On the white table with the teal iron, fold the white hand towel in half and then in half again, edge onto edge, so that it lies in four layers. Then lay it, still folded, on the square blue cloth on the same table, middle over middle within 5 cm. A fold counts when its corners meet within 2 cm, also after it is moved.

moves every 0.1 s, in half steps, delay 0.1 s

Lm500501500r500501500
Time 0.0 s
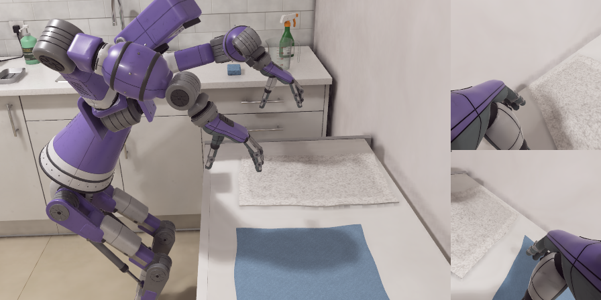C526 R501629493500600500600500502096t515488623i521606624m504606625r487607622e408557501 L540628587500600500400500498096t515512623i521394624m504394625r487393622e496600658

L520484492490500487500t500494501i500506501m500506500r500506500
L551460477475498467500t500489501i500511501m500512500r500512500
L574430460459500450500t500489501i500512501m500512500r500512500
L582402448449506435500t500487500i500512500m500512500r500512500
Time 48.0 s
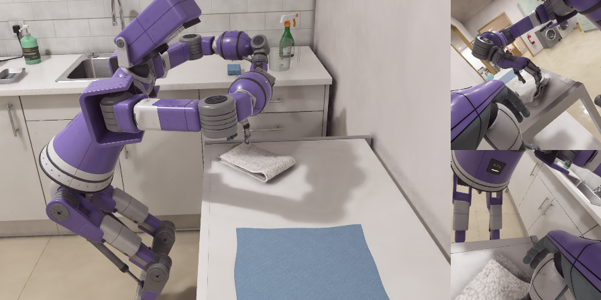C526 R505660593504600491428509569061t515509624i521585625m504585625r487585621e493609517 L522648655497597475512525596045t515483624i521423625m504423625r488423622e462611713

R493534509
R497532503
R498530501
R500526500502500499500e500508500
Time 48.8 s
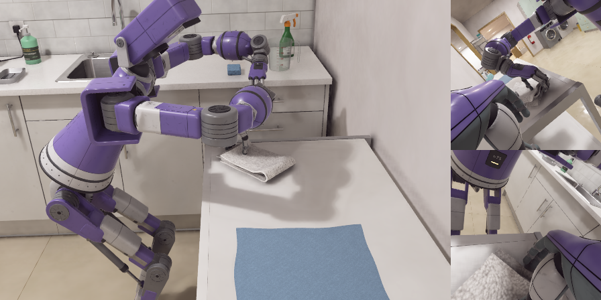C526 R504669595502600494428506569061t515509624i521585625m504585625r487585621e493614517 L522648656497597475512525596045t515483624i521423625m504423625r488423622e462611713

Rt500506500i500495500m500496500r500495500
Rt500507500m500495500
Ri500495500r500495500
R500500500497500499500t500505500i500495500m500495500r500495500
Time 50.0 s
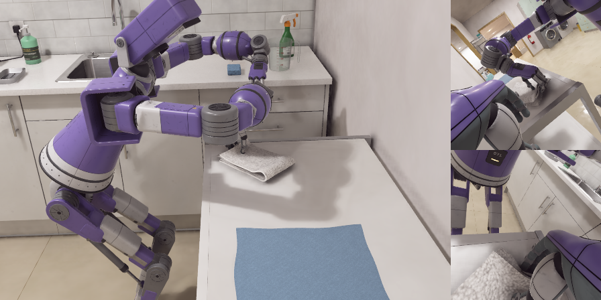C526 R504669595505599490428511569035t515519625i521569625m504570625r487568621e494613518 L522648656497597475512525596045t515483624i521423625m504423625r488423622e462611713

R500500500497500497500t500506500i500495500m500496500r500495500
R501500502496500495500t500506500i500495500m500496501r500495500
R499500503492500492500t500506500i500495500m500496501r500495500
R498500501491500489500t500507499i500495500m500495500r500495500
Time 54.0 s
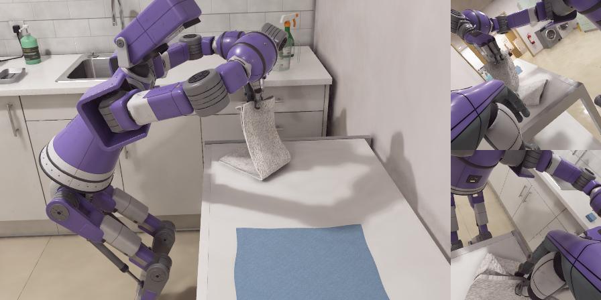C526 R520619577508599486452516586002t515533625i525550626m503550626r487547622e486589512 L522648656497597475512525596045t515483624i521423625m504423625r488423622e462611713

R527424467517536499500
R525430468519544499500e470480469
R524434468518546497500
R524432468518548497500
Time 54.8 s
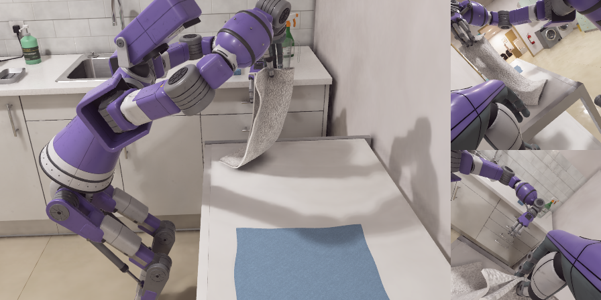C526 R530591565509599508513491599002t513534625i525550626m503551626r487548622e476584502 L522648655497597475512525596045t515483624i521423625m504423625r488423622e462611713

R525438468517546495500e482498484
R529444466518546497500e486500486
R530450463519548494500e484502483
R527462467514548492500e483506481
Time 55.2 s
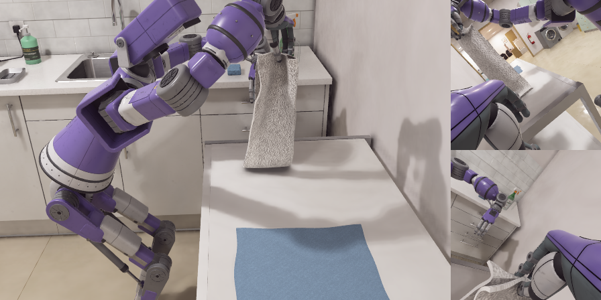C526 R537579558517597517544478587001t512534625i525550626m503551626r487548623e472584499 L522648656497597475512526596045t515483624i521423625m504423625r488423622e462611713

R524470475508548488500e487506484
R523476477504548488500e488504488
R525480477504550488500e491508489
R525482477504550488500
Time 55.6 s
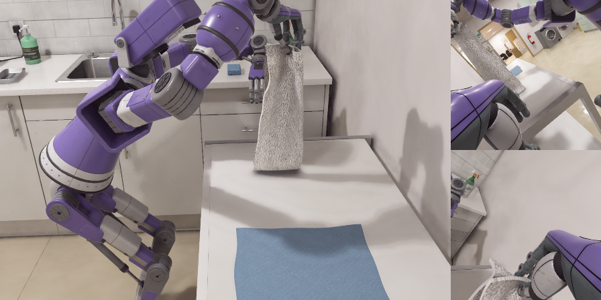C526 R542573553529595513568470566001t511534625i525550626m503551626r487549623e470585496 L522648656497597475512525596045t515483624i521423625m504423625r488423622e462611713

R529486475504550488500
R529486475504550488500e500502500
R529488475504548490500e506502504
R531490476504548490500e513502510
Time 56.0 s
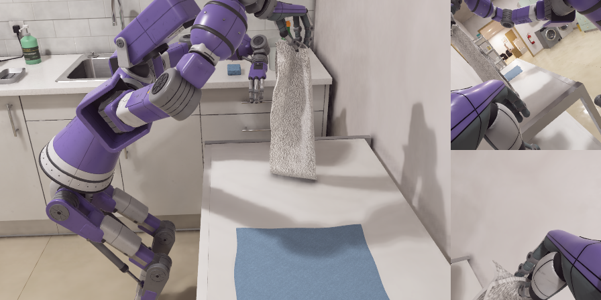C526 R548570547540592503584462538001t510534625i525549625m503552626r487549623e470585496 L522648656497597475512525596045t515483624i521423625m504423625r488423622e462611713

R530490474504550488500e514498514
R530492474504550488500e512498514
R531492476504550488500e510488518
R533494475504550488500r502495497
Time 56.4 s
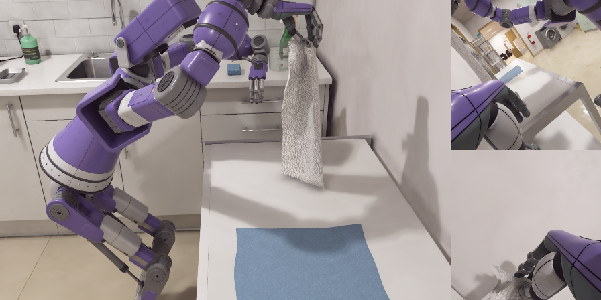C526 R555568541546588491589454506001t509534624i525549625m503552627r487550623e473584499 L522648655497597475512525596045t515483624i521423625m504423625r488423622e462611713

R535494475502546488500
R543498467498546490500
R547498463496544491500
R550500464496542491500r500496498
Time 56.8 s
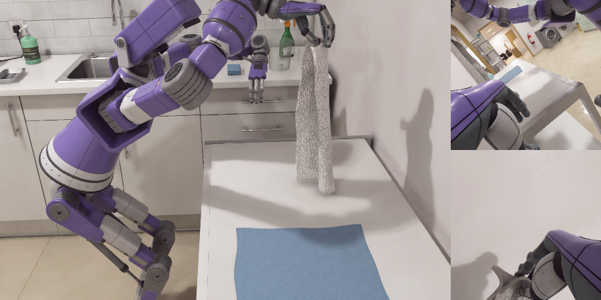C526 R564567534547585475582448477001t508534624i525549625m503552626r488550623e477581506 L522648656497597475512525596045t515483624i521423625m504423625r488423622e462611713

R550504464496542491500
R552506463494542492500
R552506463494542492500r501495498
R547506467494538492500
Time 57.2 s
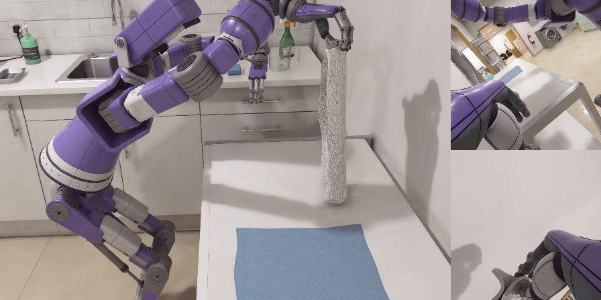C526 R574568526542581460569442457001t508534624i525549625m503552627r487550623e483580516 L522648655497597475512525596045t515483624i521423625m504423625r488423622e462611713

R540506472497532493500
R530504479498524494500
R522502484498516496500
R510500494497508497500
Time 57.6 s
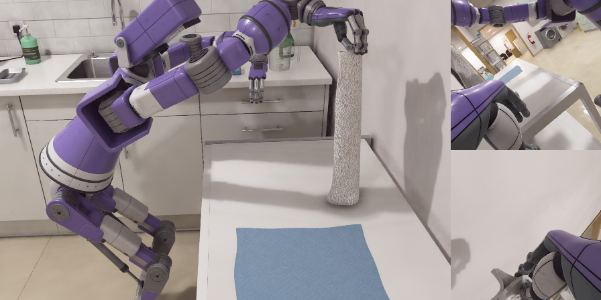C526 R580569521537579451558439446001t507534624i525548625m503552627r487550623e488580527 L522648656497597475512525596045t515483624i521423625m504423625r488423622e462611713

R503500497
R500500500
Re498494501
hold
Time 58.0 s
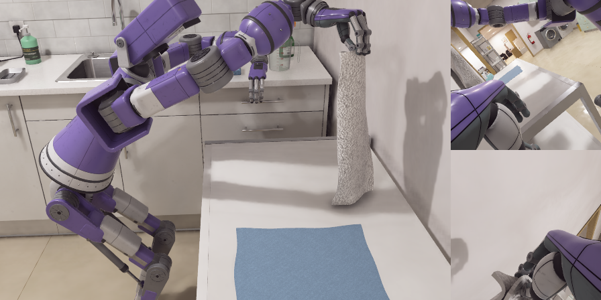C526 R581569520537578450557438446001t507534624i525548625m503552627r487550623e488580527 L522648655497597475512525596045t515483624i521423625m504423625r488423622e462611713

hold
hold
hold
hold
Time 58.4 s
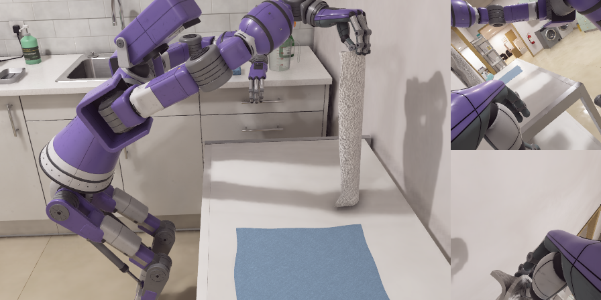C526 R581569520537578450557438446001t507534624i525548625m503552627r487550623e488580527 L522648655497597475512525596045t515483624i521423625m504423625r488423622e462611713

hold
hold
hold
hold
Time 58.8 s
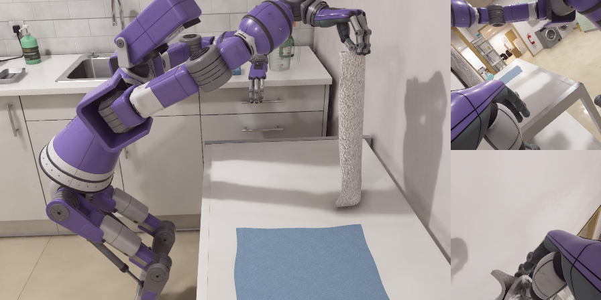C526 R581569520537578450557438446001t507534624i525548625m503552627r487550623e488580527 L522648656497597475512525596045t515483624i521423625m504423625r488423622e462611713

hold
hold
hold
hold
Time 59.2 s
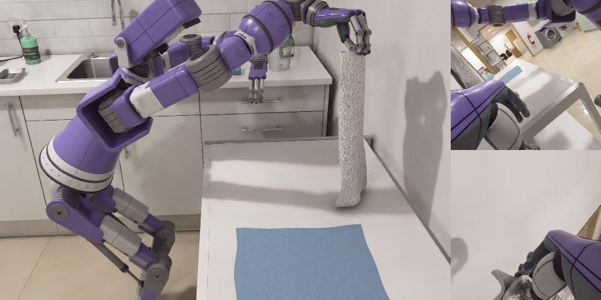C526 R581569520537578450557438446001t507534624i525548625m503552627r487550623e488580527 L522648656497597475512525596045t515483624i521423625m504423625r488423622e462611713

hold
hold
hold
hold
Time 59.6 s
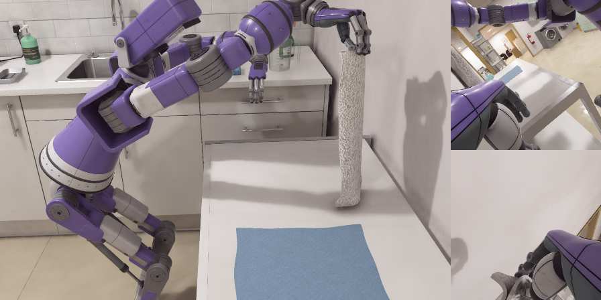C526 R581569520537578450557438446001t507534624i525548625m503552627r487550623e488580527 L522648656497597475512525596045t515483624i521423625m504423625r488423622e462611713

hold
hold
hold
hold
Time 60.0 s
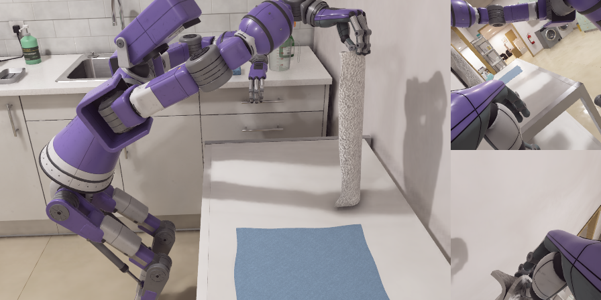C526 R581569520537578450557438446001t507534624i525548625m503552627r487550623e488580527 L522648656497597475512525596045t515483624i521423625m504423625r488423622e462611713

hold
hold
hold
hold
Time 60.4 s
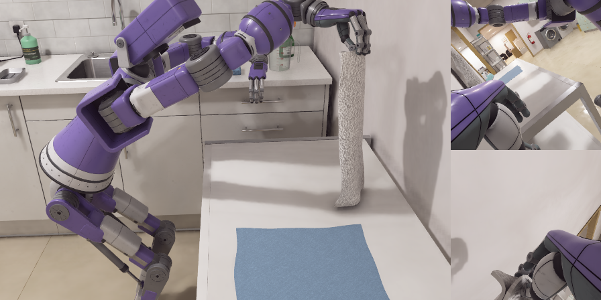C526 R581569520537578450557438446001t507534624i525548625m503552627r487550623e488580527 L522648656497597475512525596045t515483624i521423625m504423625r488423622e462611713

hold
hold
hold
hold
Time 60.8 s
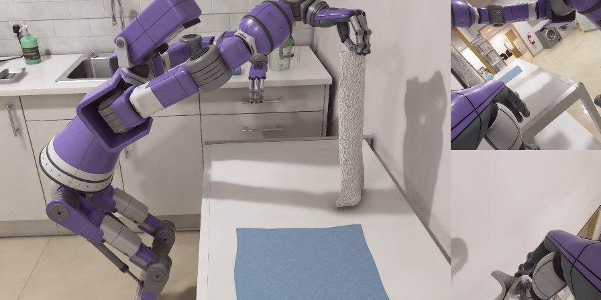C526 R581569520537578450557438446001t507534624i525548625m503552627r487550623e488580527 L522648656497597475512525596045t515483624i521423625m504423625r488423622e462611713

hold
R488514512502502499500
R475528523503502501500
R463542537
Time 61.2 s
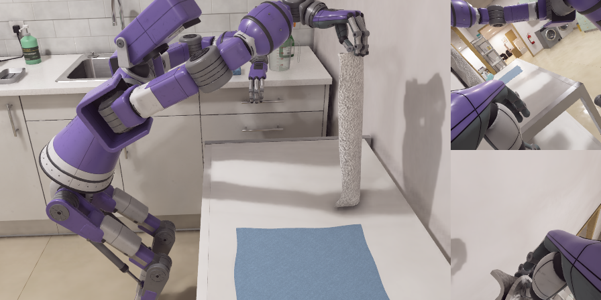C526 R578572523537578450557439445001t507534624i525548625m503552627r487550623e487581525 L522648656497597475512525596045t515483624i521423625m504423625r488423622e462611713

R456550545502500504500
R453556548
R452556546503500503500e498512479
R453556548503500503500
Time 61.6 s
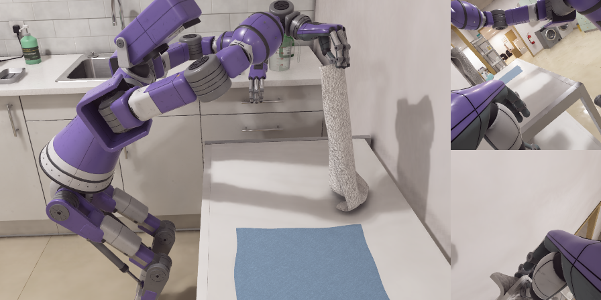C526 R569583532536579451558440445001t507534624i525548625m503552627r487550623e487584519 L522648655497597475512526596045t515483624i521423625m504423625r488423622e462611713

R452552546503502503500
R454556550
R454558550504500505500e501500502
R454560550e488468507
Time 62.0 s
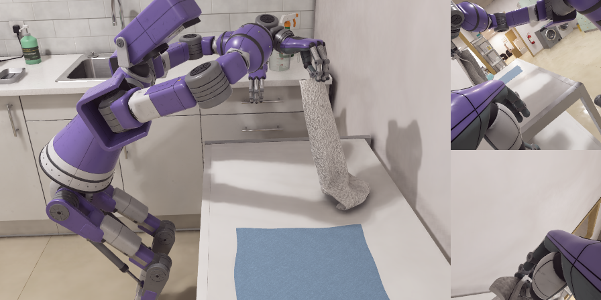C526 R560594542535581452558442444001t507534624i525548625m503552627r487550623e487587518 L522648656497597475512525596045t515483624i521423625m504423625r488423622e462611713

R447564550504500505500e482450514
R447568550504502505500e486454523
R447574550504502505500e493462529
R447576550504502505500e498470536
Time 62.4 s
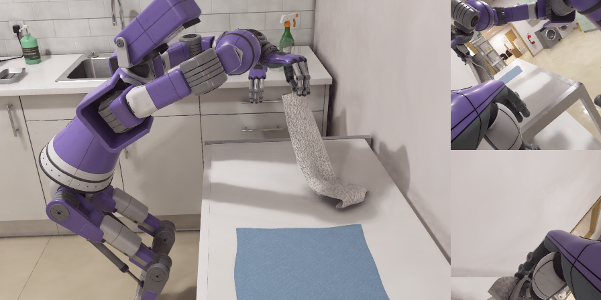C526 R549608552533582454560444442001t507534624i525548625m503552627r487550623e484578522 L522648656497597475512525596045t515483624i521423625m504423625r488423622e462611713

R447574550505500507500e504478540
R446574553505500507500e508486544
R447574555504500505500e513492551
R448574552504500505500e514498555
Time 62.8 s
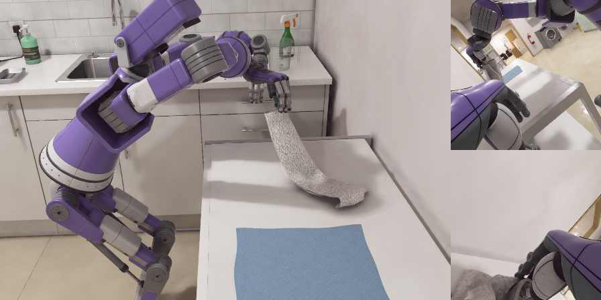C526 R538624563531585456561447441001t507534624i525548625m503552626r487550623e486574530 L522648655497597475512525596045t515483624i521423625m504423625r488423622e462611713

R446576553504500505500e518504558
R447574550504502505500e518510560
R448572552504502505500m501491496e521518561
R450572551504500505500i495488495e520524563
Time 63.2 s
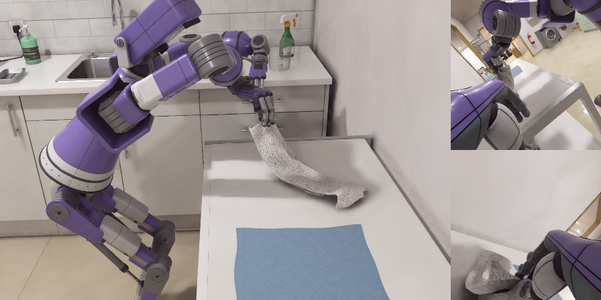C526 R527639574528586458562451439001t507534624i524548625m503552626r487550623e490577543 L522648655497597475512525596045t515483624i521423625m504423625r488423622e462611713

R452566546504500505500e518526558
R456560540504500505500t510525492e515528552
R463552537504500505500i497487494r501495498e511524547
R466548534504500505500e505518548
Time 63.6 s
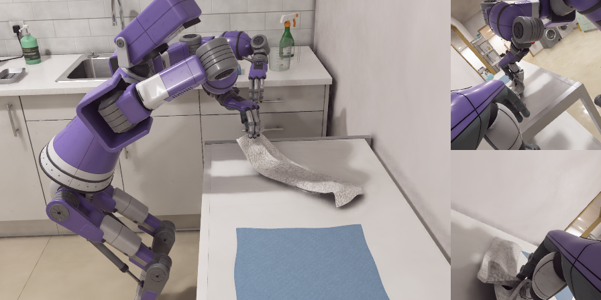C526 R518652582526588461564454438001t507533625i522548625m503551627r487550623e493582554 L522648655497597475512525596045t515483624i521423625m504423625r488423622e462611713

R466546534t510526491
R466546534503500503500i494489495
R468546533503500503500t508526491
R472540527503500503500
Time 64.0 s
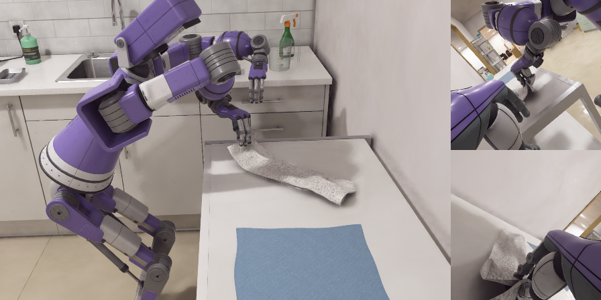C526 R511662589524590462565456437001t509533625i526547625m503551627r487549623e494588564 L522648656497597475512525596045t515483624i521423625m504423625r488423622e462611713

R478532520i494490495
R483528516
R486526514501500502500
R491518510
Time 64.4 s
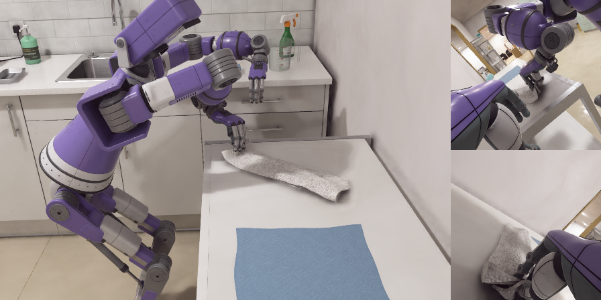C526 R507668593523590463565457437001t509533625i526548625m503551627r487549623e495593569 L522648655497597475512525596045t515483624i521423625m504423625r488423622e462611713

hold
Ri493488495
hold
hold
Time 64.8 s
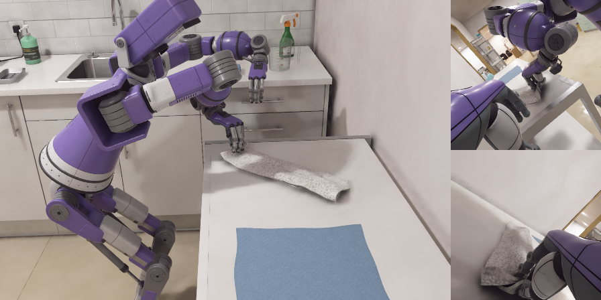C526 R506668594523590463565458437002t509533625i521549625m503551627r487548622e495594570 L522648656497597475512525596045t515483624i521423625m504423625r488423622e462611713

Ri498486494
R499502498500500500500t508525492i499488495m502492496r501497498
R499500498t507513496i501500500m501502498r500507500
R497498499503500503500t507495499i502516502m500515500r498524502
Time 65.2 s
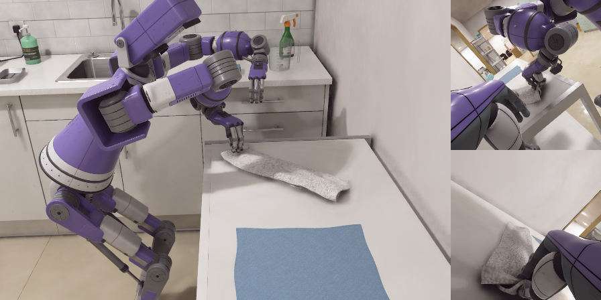C526 R506668594523590463565457437003t509533625i519549625m504552627r487549622e495594570 L522648656497597475512525596045t515483624i521423625m504423625r488423622e462611713

R498498501514500514500t506484500i502527501m500527501r500527500e510502461
R498500501523500523500t505481499i501525499m500522499r501518499
R496502502525500529500t502486500i500519498r502508498e509492438
R492500508528500530500t500495500i500507499m500503498r501504499e501480445
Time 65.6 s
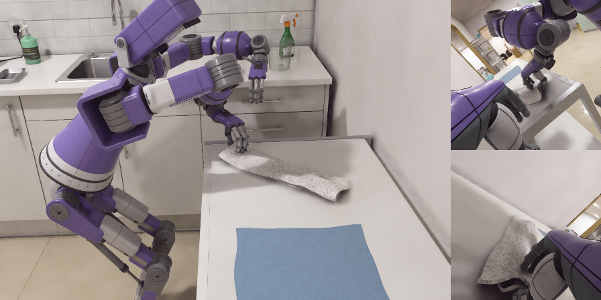C526 R505669594510596475570475433044t515517624i521576625m504577626r487574622e497593560 L522648655497597475512525596045t515483624i521423625m504423625r488423622e462611713

R490498513527500528500i500501500
R486498514523500525500
R481498517516500517500t500501500r500501500
R476498521508500508500
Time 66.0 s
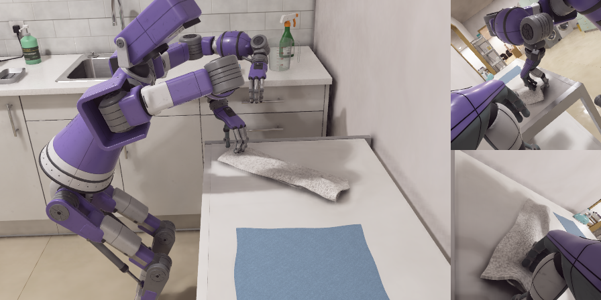C526 R502668598494599491572498430046t515516625i521577625m504577625r487577622e497592552 L522648655497597475512525596045t515483624i521423625m504423625r488423622e462611713

R474498526
R474500526
R477498523e495492530
R480492519e490476528
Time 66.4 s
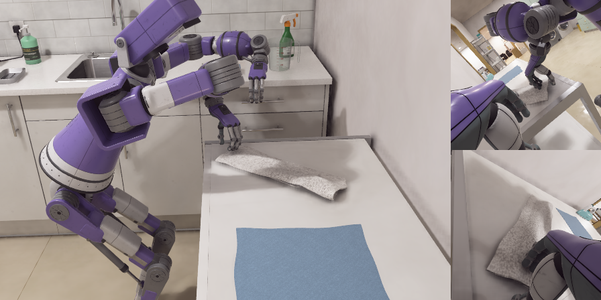C526 R496668603493599492572500431046t515517624i521577625m504577625r487577622e497592558 L522648655497597475512525596045t515483624i521423625m504423625r488423622e462611713

R483482516e485462521
R489474511e486466512
R497466503e490474498
R502464499
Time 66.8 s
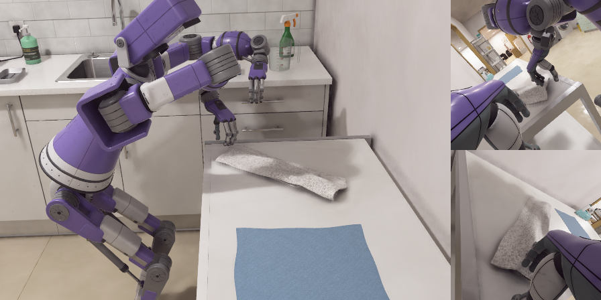C526 R494663605493599492572500431046t515517624i521577625m504577625r487577622e494586560 L522648656497597475512525596045t515483624i521423625m504423625r488423622e462611713

R501478497
hold
hold
R516494487500492500500t500499500i500501500m500501500r500502500 L499500498t500501500i500499500m500499500r500499500
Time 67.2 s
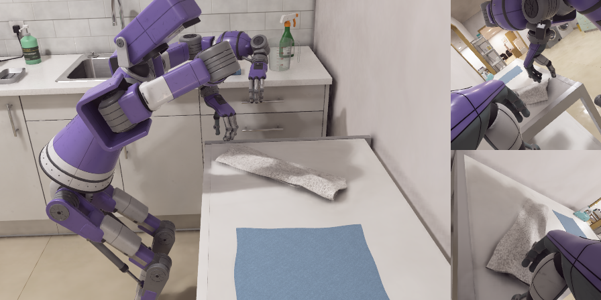C526 R494660605493599492572500431046t515517624i521577625m504577625r487577622e494584559 L522648656497597475512525596045t515483624i521423625m504423625r488423622e462611713

R533484469498482501500t500497500i500503500m500503500r500504500 L498500496500502500500t500503500i500497500m500496500r500497500
R554474447496472500500 L499500492500504500500
R566470435494464500500 L498502490502506499500
R576468429492460501500 L497502488502506499500r500499500
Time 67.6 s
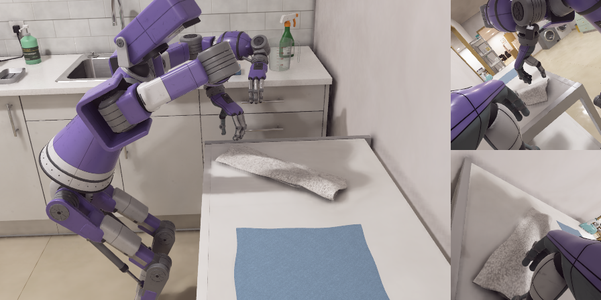C526 R504656596494599489583498445051t515514624i521580625m504580625r487581622e493582546 L522648654496597475514525596051t515486624i521420625m504420625r488420622e462611713

R583470428491456499500e476488397 L496502484502508499500
R580478436493454499500e473494405 L492502475504512498500
R580484443491452499500e474502411 L490502465506516498500
R580490447491450499500e474510418 L486502456506518498500
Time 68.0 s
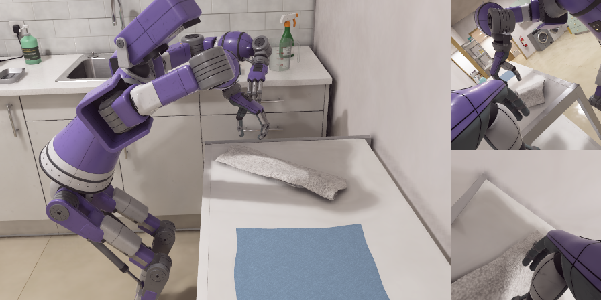C526 R521651582499598482596496474051t515514624i521580625m504580625r487581622e488581526 L520648650495597478522522595051t515486624i521420625m504419625r488420622e465611711

R581494449491448499500 L485504448506520498500
R579498452491448499500 L482504447506520498500
R580500453491448499500 L484502446506520498500
R584500452491446499500 L483504444506520498500e529488475
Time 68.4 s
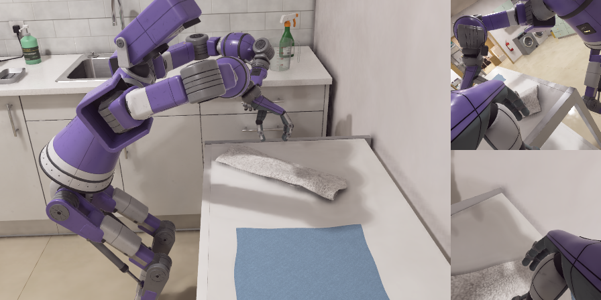C526 R538650572506597476599496511051t515514624i521580625m504580625r487581622e483585511 L517649639494598483536518592051t515486624i521420625m504419625r488420622e470610707

R584502452491448499500 L483504444506520498500
R583506450494450500500e486524467 L480508441506522498500
R584510447494452500500e492526475 L480510437506522498500
R586512442494454500500e500530485 L480514430506520498500
